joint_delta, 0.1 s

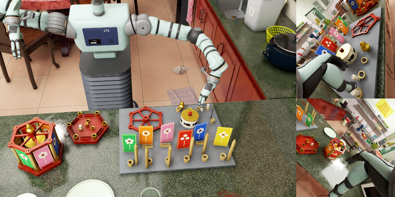R joints 146 117 -94 129 -113 104 -170, 387 -338 354, 0 0 -100, 100 0 0, 81, tips 13 -10 103, 18 89 104, 3 90 105. L joints 21 81 -6 77 129 -74 -28, 501 520 71, 0 -1 -100, -81 59 -1, 43, tips 13 -11 104, 18 -67 105, 4 -67 105. Torso joints 176. Base. Camera 1485 156 1036, -73 6 -68, 8 100 0

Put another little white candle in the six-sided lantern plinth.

L500496498497494502496499t500500500i500500500m500500500 B500500500
